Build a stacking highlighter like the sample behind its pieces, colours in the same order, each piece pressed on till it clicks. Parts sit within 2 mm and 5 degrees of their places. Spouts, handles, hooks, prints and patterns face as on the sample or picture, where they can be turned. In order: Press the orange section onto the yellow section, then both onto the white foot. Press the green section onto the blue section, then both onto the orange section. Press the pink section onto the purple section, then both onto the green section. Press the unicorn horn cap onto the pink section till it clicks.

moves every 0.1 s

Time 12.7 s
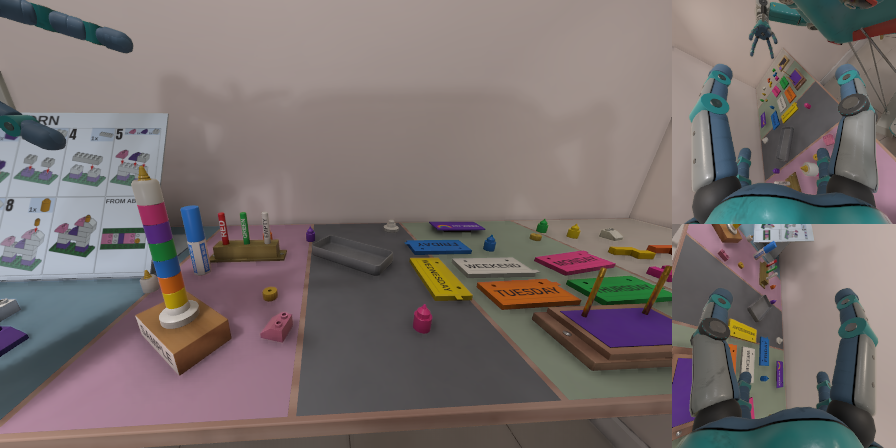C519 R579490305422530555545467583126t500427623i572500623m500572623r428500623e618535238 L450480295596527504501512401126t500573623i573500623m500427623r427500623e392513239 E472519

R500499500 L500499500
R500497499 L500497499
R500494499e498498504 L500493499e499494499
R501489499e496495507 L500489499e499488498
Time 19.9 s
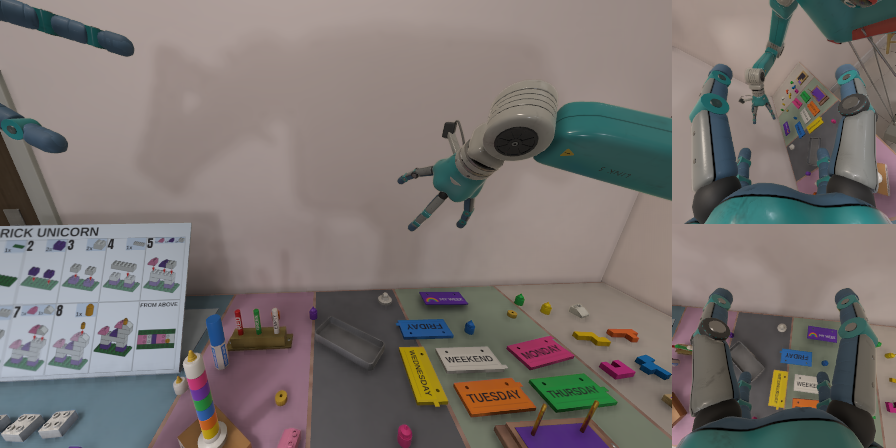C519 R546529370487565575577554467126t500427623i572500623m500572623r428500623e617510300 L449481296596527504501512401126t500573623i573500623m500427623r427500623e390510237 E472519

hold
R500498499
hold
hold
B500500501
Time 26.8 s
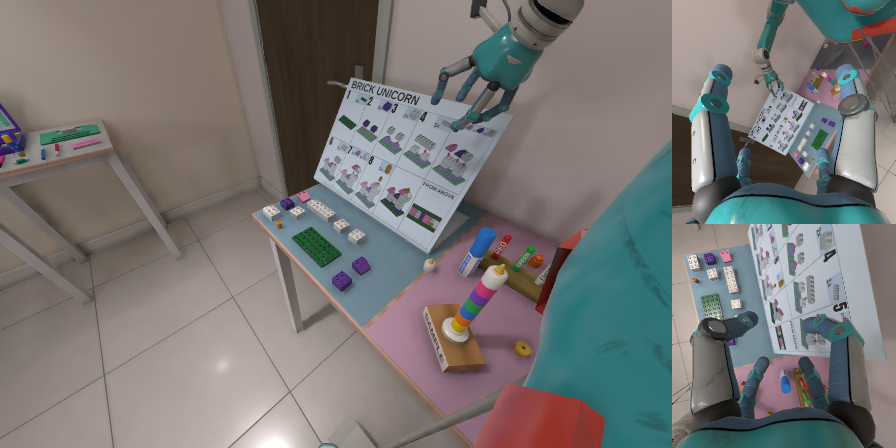C542 R555534363480587546593531481063t500457623i533500623m500533623r467500623e627484305 L434473284592527528526512404126t500573623i573500623m500427623r427500623e391502212 E458542

R545520485489498492500t500512500i495500500m500495500r505500500
R544521485489497492500t500512500i495500500m500495500r505500500
R544522485489497493500t500511500
R543524485489497493500t500504498i490500497m500490497r510500497
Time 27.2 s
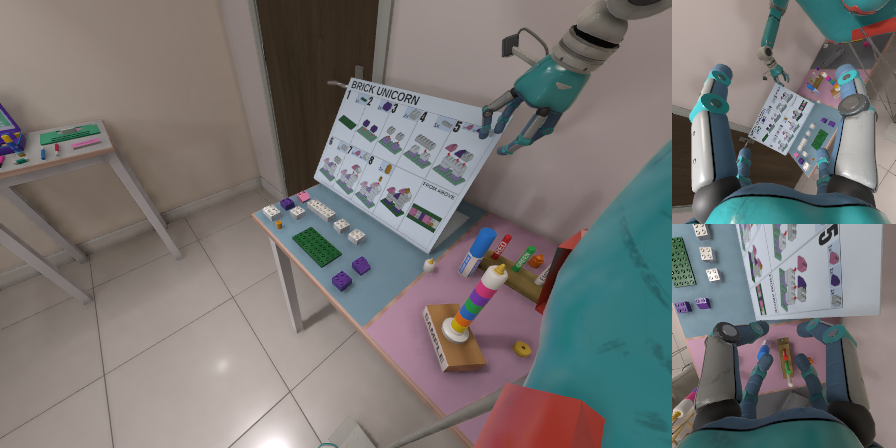C542 R575544356489595530597517482043t500471623i527500623m500527623r473500623e633481294 L434473284592527528526512404126t500573623i573500623m500427623r427500623e391502212 E458542

R543525485488497493500t500501500i499500500m500499500r501500500
R543527486488497493500t500504499i495500498m500495498r505500498e504498489
R541528487489496493500t500511497i488500495m500488495r512500495e502510488
R539530487489496493500t500502501i503500501m500503501r497500501e501511491
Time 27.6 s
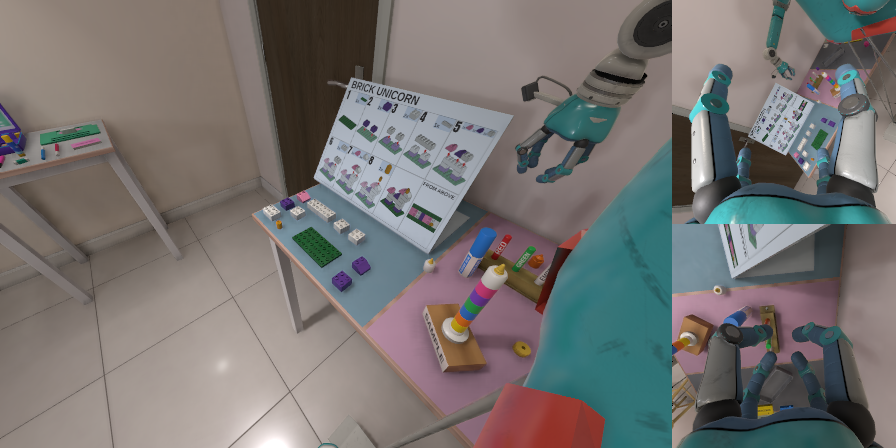C542 R593557350498599513599504485028t500477621i518500620m500518620r482500620e635482288 L434473284592527528526512404126t500573623i573500623m500427623r427500623e391502212 E458542

R537532487490497494500
R536534488491497495500
R534537489492497496500
R532539490492498496500
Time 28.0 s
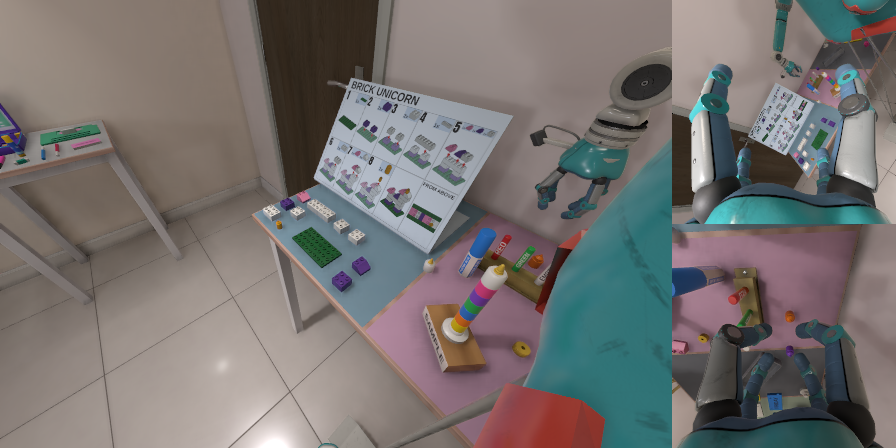C542 R609573344505600498599495490039t500474623i526500623m500526623r474500623e635485287 L434473284592527528526512404126t500573623i573500623m500427623r427500623e391502212 E458542

R526540491492498496500
R520539493493498496500
R514536496494499497500
R508530498496499497500
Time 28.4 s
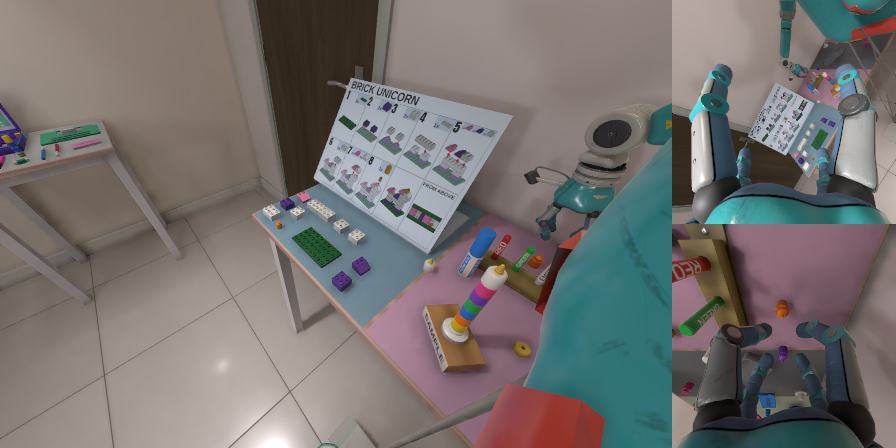C542 R617590341510599488599489493040t500474623i526500623m500526623r474500623e631494291 L434473284592527528526512404126t500573623i573500623m500427623r427500623e391502212 E458542

R504522499498499498500
R502516499499500499500
R501509499
R500504499
